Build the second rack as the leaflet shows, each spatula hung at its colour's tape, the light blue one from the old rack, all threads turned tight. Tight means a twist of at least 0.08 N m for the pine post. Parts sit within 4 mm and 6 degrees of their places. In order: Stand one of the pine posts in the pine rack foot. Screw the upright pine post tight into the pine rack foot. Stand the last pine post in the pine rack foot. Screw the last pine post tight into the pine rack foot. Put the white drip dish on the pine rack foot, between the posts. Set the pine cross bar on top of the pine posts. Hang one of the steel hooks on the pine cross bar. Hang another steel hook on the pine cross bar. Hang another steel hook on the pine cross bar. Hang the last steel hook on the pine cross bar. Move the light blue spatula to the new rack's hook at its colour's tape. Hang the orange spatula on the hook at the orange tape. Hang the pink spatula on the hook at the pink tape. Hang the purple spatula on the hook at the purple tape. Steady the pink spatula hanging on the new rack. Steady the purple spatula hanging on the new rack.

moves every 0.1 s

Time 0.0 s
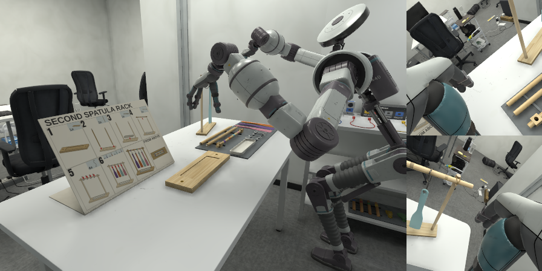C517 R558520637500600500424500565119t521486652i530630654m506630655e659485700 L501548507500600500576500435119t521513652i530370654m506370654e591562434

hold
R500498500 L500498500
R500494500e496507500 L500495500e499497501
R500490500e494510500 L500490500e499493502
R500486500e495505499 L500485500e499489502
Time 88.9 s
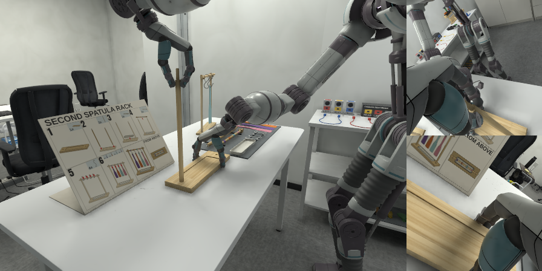C517 R505598479499600500413499549106t521495653i530623656m506621655e614546544 L479513432499600500406500465008t521457653i535426654m508430654e549446380

L500500498500468500500t500503500i500496500m500496500e513500474
R501506500 L500500498500456500500t500509500i500492500m500490500
L500500498501448500500t500511500i499492500m501489500e529500453
R501505500 L501500499501446500500t500507500m501492501
L501499499502447500500e538497451
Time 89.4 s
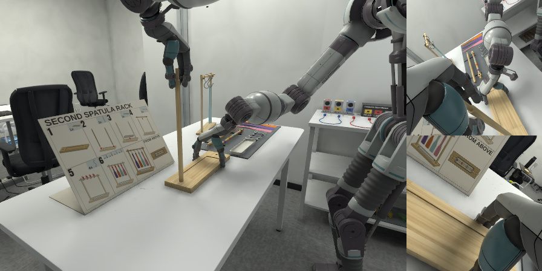C517 R505598478499600500413499549106t521495653i530624656m506621655e614546544 L479514432500600498466498406029t521467653i534417654m509418654e561446360

L501500500502449500500
L501500500502452501500
L501500501501458501500e530494470
L500500501501463501500
R500506501 L500500501501465501500
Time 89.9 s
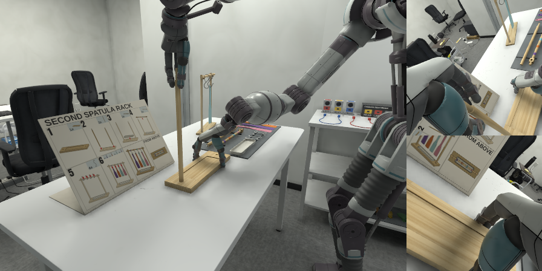C517 R505598478499600500413499549106t521495653i530624656m506621655e614546544 L480514432500600499544499410030t521467653i533417654m509418654e577443343

R500505501 L500501501501468501500
L500500501501470501500e512492491
L500501501500470500500
L500500501500470500500
L499501500500469501500e502504498
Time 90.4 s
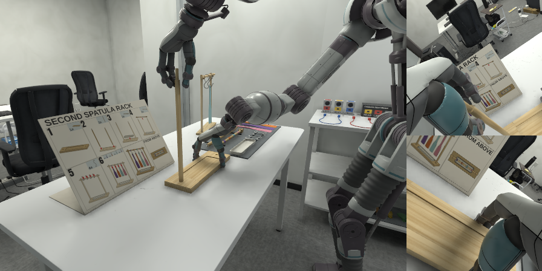C517 R505598478499600500413499549106t521495653i530624656m506621655e614546544 L480513432501600501586500449030t521467653i533417654m509418654e583440339

R500506501 L499500500500475501500
L499501500499487501500
hold
hold
hold
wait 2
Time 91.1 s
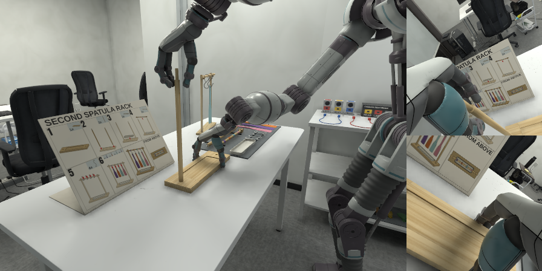C517 R505598478499600500413499549106t521495653i530624656m506621655e614546544 L480513432499600500593501465030t521467653i533417654m509418654e583441339

L500501499
hold
hold
hold
Lt500497500i500502500m500504500
L499501500500501499500t500495500i500503500m500505500
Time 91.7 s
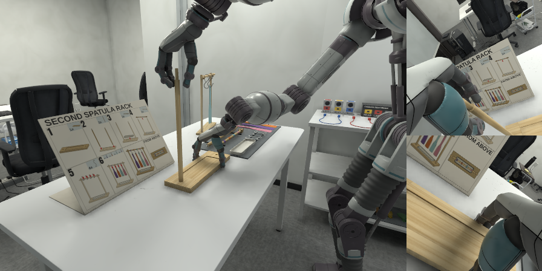C517 R505598478499600500413499549106t521495653i530624656m506621655e614546544 L480513432499600500593501464027t521466653i533418654m509420655e583441339

Li500503500m500505500
L499501500500501500500t500496500i500503500m500505500
Lt500497500i500503500m500505500
Lt500497501i500503501m500505500
L499500500500501500500t500497500i500504500m500500499
